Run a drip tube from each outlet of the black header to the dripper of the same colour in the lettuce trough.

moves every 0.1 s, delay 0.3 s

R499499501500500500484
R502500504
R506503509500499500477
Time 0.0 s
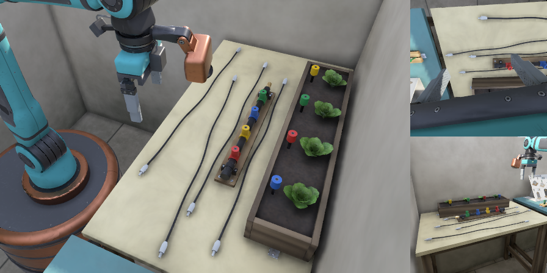C547 R471610380500600500524500597110

R516508519501496499500
R527515530502493498485
R537521542504489497500
R544526549505487496484
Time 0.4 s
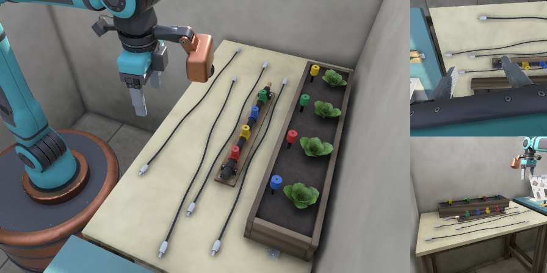C547 R472611381500600500523500597078

R548528554505485495500
R549529556505484495485
R550530557505484494500
R550529557505484494500
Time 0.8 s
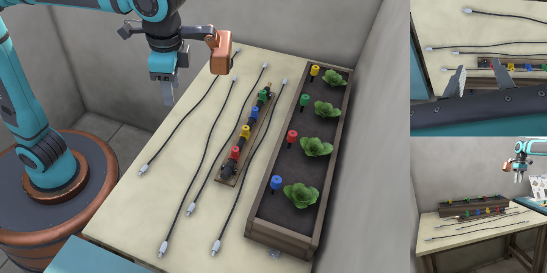C547 R484618394503600504511496599047

R550529556505483493500
R550530556505483493500
R550530556505484493500
R550530557505484493500
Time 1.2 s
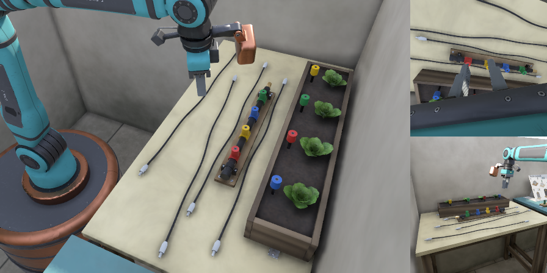C547 R501628412507599510493491599032

R551530557504484493500
R550530556504484492500
R550530556504484492500
R550530556504484492500
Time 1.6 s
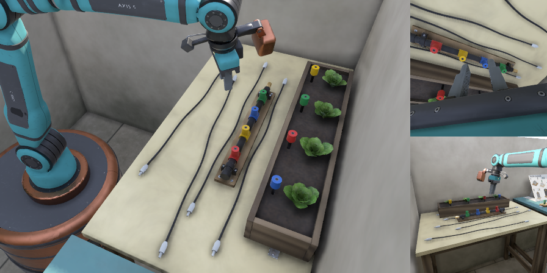C547 R518638430512598516474487596032

R550530556504484492500
R551530555503484491500
R550530555503484491500
R550531555503484491500
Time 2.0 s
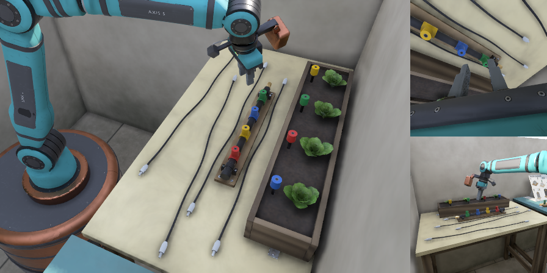C547 R534648448516596523456486589032

R549532555503485491500
R549533554503485490500
R548533554503485490500
R547533551503485489500
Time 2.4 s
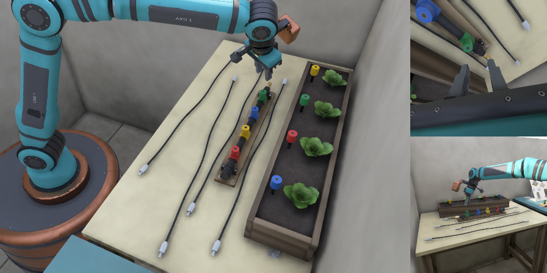C547 R551658466520594528440489579032

R541533546502486490500
R534531538502487490500
R525525527501489492500
R516519517501493494500
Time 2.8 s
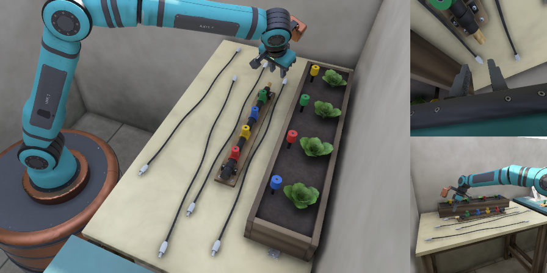C547 R566670483524591535426494567032

R508512509501496497500
hold
hold
hold
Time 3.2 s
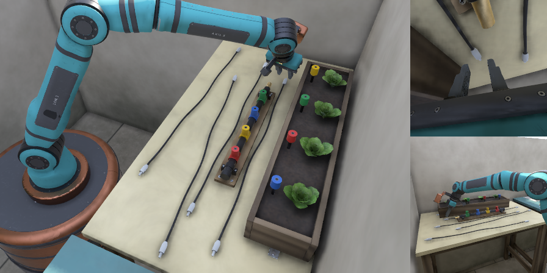C547 R575678492527588538419500559032

hold
hold
hold
R499498499
R498497499
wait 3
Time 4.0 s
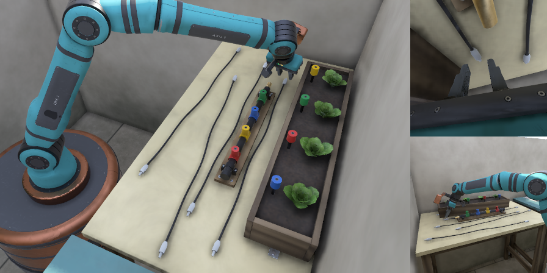C547 R575679493527588539418500558032

R499499499
R500504499500500499500
R501510500
R502515500501500499500
R502516500
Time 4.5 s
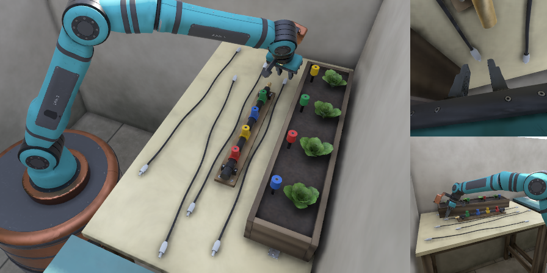C547 R575679493527588539418500558032

R501514499
R500510499
R499506500
R499503500
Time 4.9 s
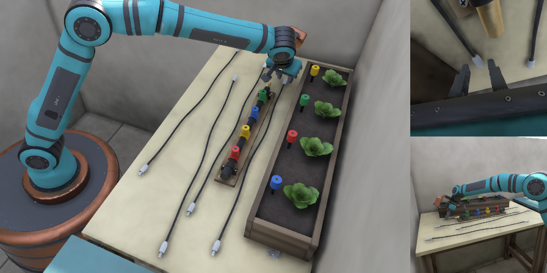C547 R576684493528587540418500558032

hold
hold
R499498499500500499468
hold
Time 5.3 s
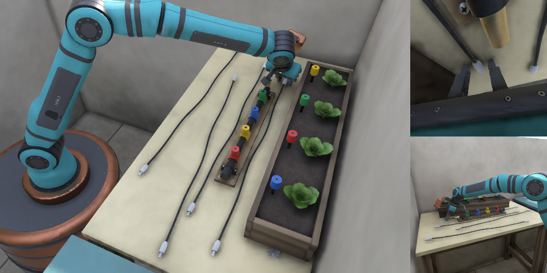C547 R576687493528587540418500558032

hold
hold
hold
hold
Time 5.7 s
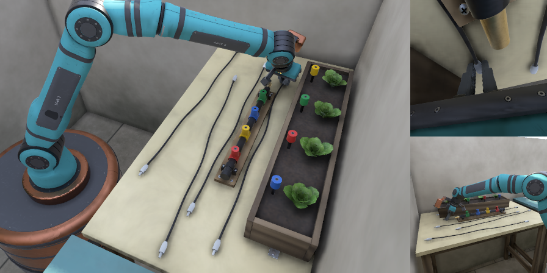C547 R576687493529587540418501558012

R498494498499499500500
R498489496496499500500
R497480491490497499500
R496472486483495498500
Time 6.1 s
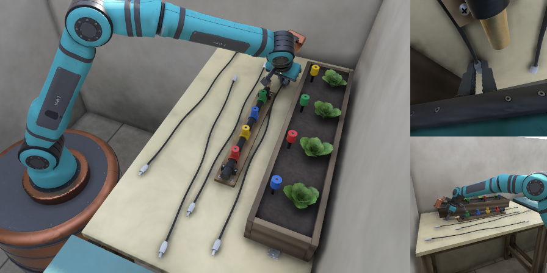C547 R576687493529587540418501558012

R495466478476492498500
R495462472471490499500
R495462466468489500500
R495462462466489501500
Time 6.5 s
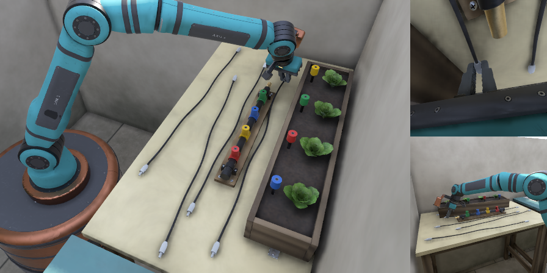C547 R575681490528591530416508554012

R495462460466489501500
R496463458466489502500
R496464456466489504500
R497465455466489505500
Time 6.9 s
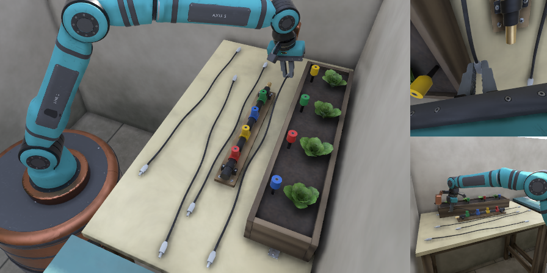C547 R574670480527596501410524537012

R497466455466490507500
R497467454466490508500
R498468453466491509500
R499469452466491510500
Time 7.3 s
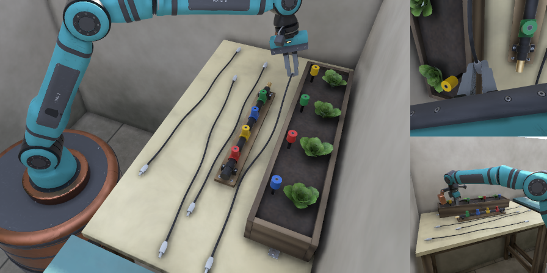C547 R573659466525592468406530514012

R500473451467492511500
R501477452467493512500
R501483457469494512500
R501489463472495511500
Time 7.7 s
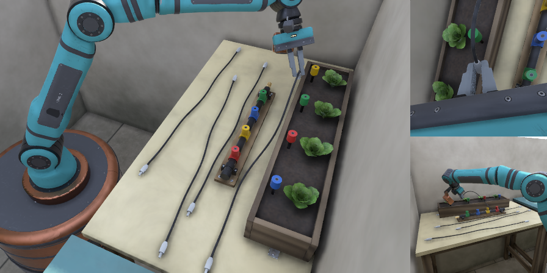C547 R573648449521574436402520492012

R501496473479496508500
R501500482486498506500
R500501491493499503500
hold
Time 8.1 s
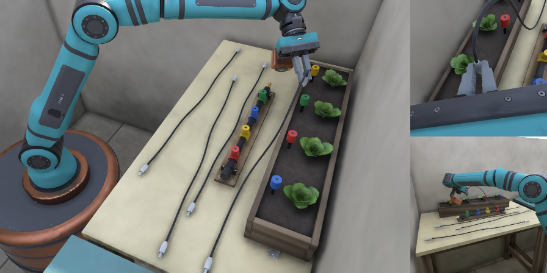C547 R573644437518555418402505482012

R499499498
hold
hold
hold
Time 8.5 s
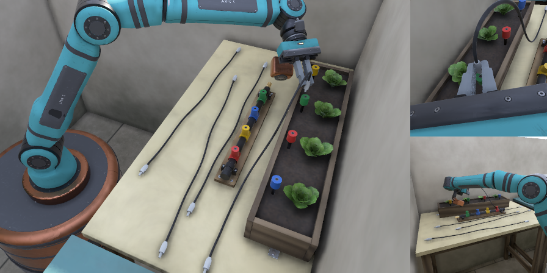C547 R574644434517548414402500481012

hold
hold
hold
hold
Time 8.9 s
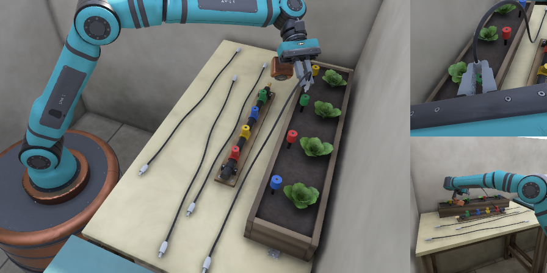C547 R574644434517548414402500481012

hold
hold
hold
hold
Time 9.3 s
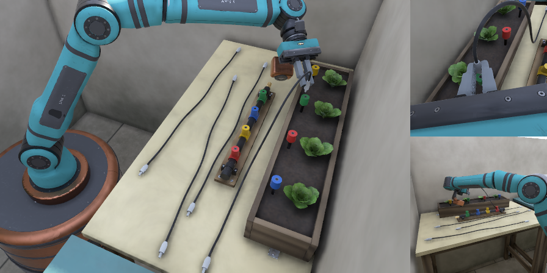C547 R574644434517548414402500481012

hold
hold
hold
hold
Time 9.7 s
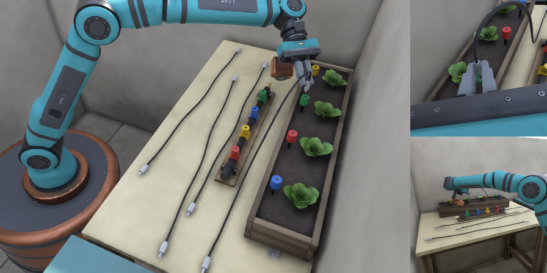C547 R574644434517548414402500481012

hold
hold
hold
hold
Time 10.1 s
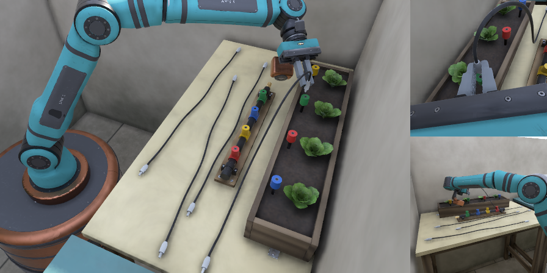C547 R574644434517548414402500481012

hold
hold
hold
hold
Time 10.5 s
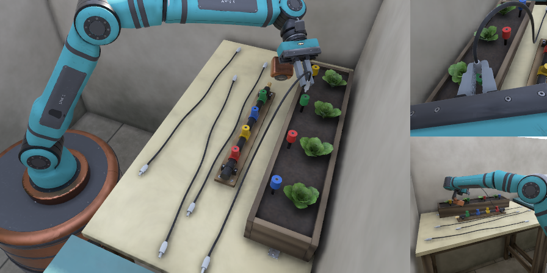C547 R574644434517548414402500481012

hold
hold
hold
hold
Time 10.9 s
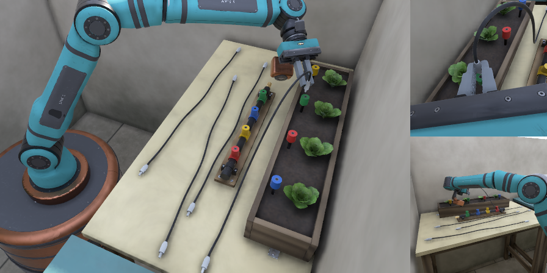C547 R574644434517548414402500481012

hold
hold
R501503499
R502507499
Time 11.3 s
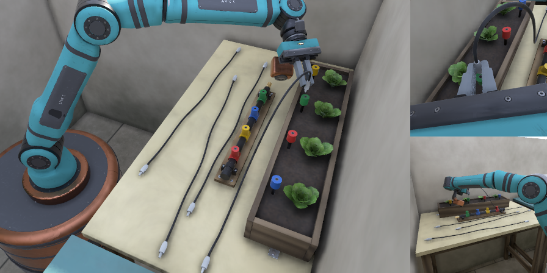C547 R574644434517548414402500481012

R503509498
R501509499
R500508499
R499508499
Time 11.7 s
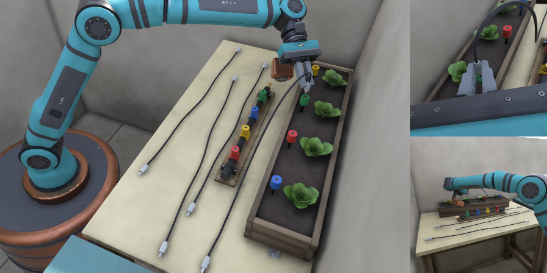C547 R575646434517548414402500481012

R499509499
R498510499
R499513499502500500500
R499517499503500501500
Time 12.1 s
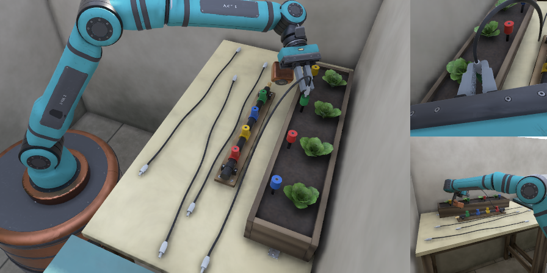C547 R575649434517548414402500481012

R499518499504500502500
R499519499505500502500
hold
hold
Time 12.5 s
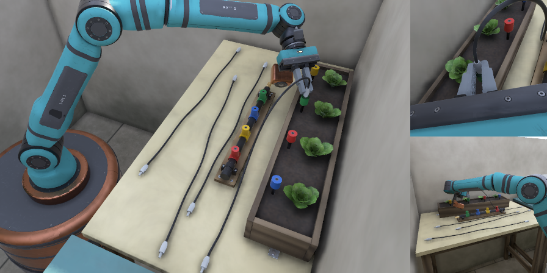C547 R575651434518547414402501480012

R499513498
hold
hold
hold
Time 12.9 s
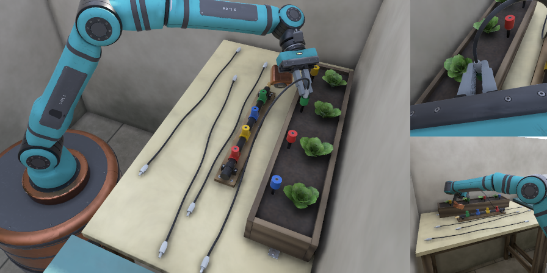C547 R575652434518549415402501480012

R499506499502501501500
R499501499501501501500
R499497499500501500500
R499494499500500500500
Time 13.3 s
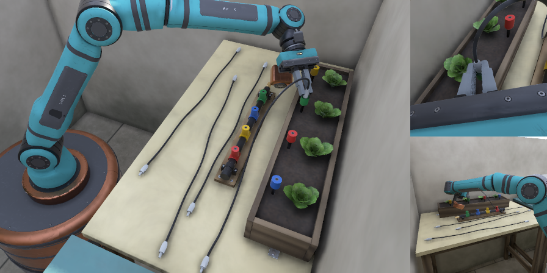C547 R575652434518549415402501480012

hold
hold
hold
R498498499500500500500
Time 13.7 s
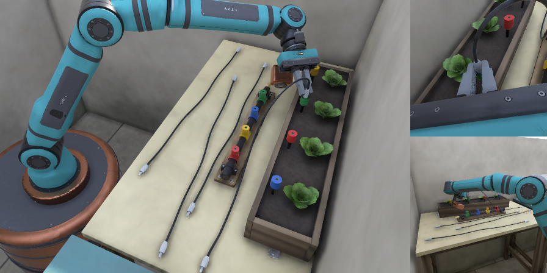C547 R575652434516549414402500481012

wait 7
R499498499500500500520
hold
hold
hold
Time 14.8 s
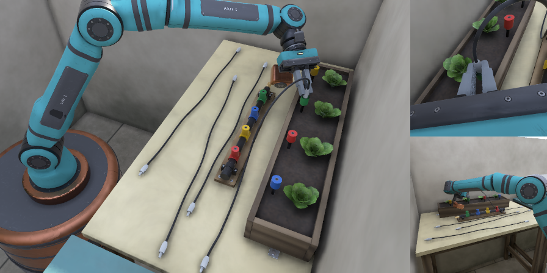C547 R575652434516549415402500481012

R498498500
R497492503500501498500
R494485506500502496500
R487474511502506491500
R480466512505511485500
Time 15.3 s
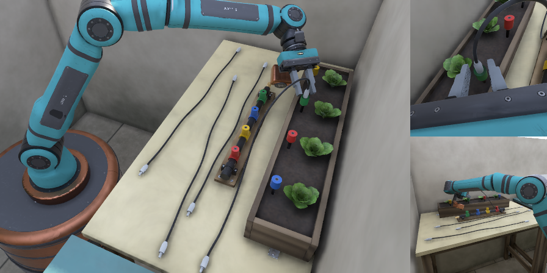C547 R575652434516549415402500481032

R472459507507515479500
R466457499509518476500
R462457489509520474500
R459460480509522473500
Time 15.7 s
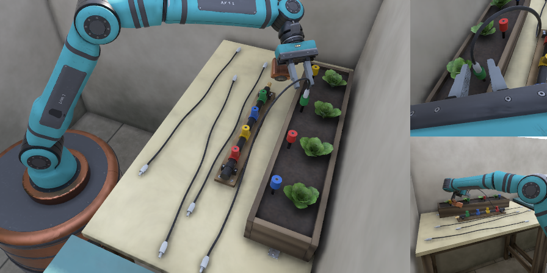C547 R572646437516549415401508487032

R459466471508522473500
R459472464508523474500
R459478459508523474500
R460482456508523474500
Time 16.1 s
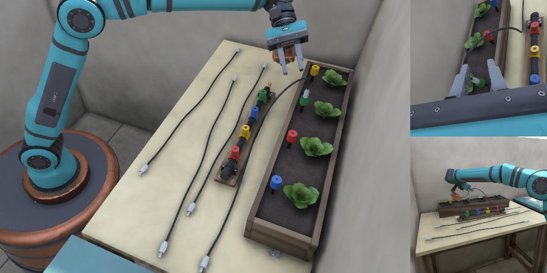C547 R561632435512554417407536510032

R462487454507523474500
R463491452506524475500
R464496450506525475500
R465500449506525475500
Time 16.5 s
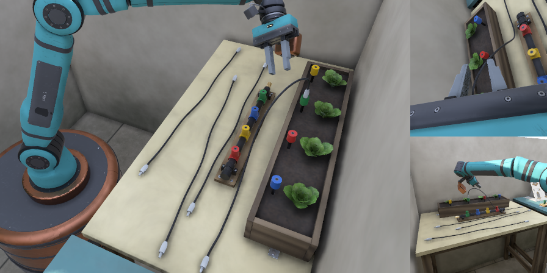C547 R548625423508558419428559536032

R466503448505525475500
R468506448504525476500
R470509448504526476500
R471512448504526476500
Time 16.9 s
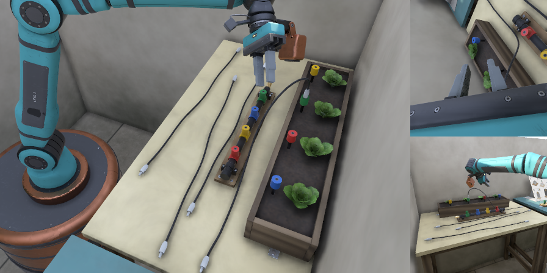C547 R536623407503562422460572556032

R472515448503526476500
R472517449503527477500
R474520450502527477500
R476522450502527478500
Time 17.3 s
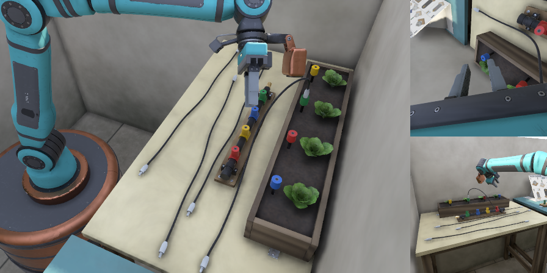C547 R527626390498566425498575566032

R477524450501527478500
R478526451501528478500
R478529452500528478500
R479531453500528479500
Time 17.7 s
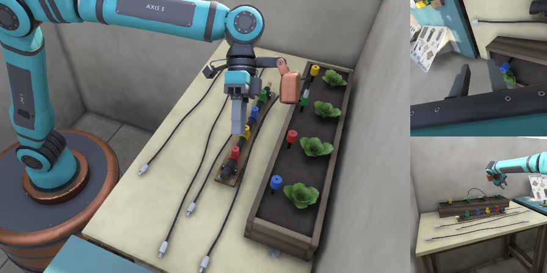C547 R518633374493569428537569562032

R480533454499529479500
R482534455499529480500
R483536456498529480500
R484537457498529480500
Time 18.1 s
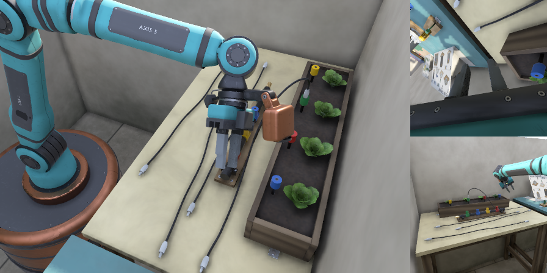C547 R511642358489572431570555546032

R485539459497530480500
R486542461497530481500
R488543464496530481500
R489542468496529482500
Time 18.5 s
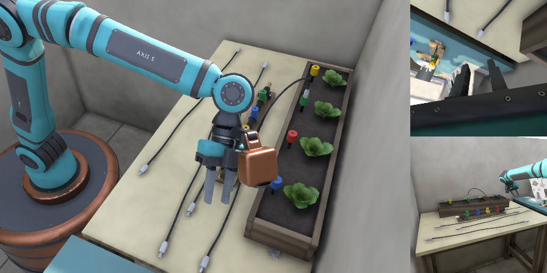C547 R506654343483574435592536518032

R492539475496528483500
R493533481496525486500
R496525489497518490500
R497516495498511494500
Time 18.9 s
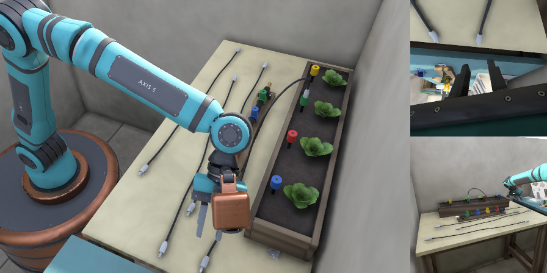C547 R502668330478576439598515484032

R498508498
R499503500499502498500
hold
hold
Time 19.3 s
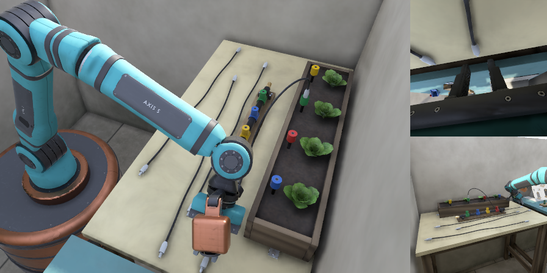C547 R500678325475577442592501462032

R499498501500500500500
hold
R499502501498500501500
R500507502496500502500
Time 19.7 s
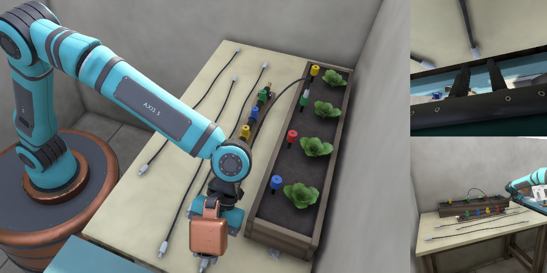C547 R500679325475577442592500460032

R500512502495501503500
R500514502495501503500
R499513501
R499510501
R499506501
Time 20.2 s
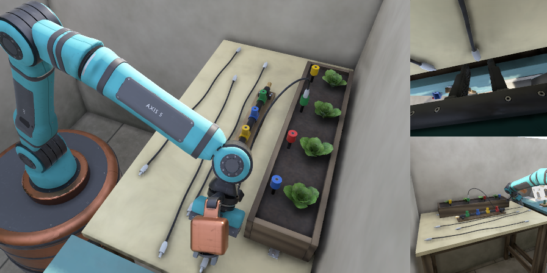C547 R500681325473575439592500460032

R500504501
hold
hold
R499499501499500500468
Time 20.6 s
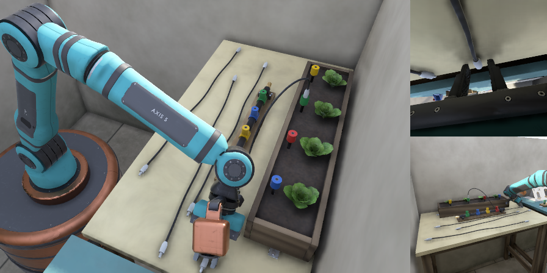C547 R500686325472573438591501459032

hold
hold
R499498502500500500500
hold
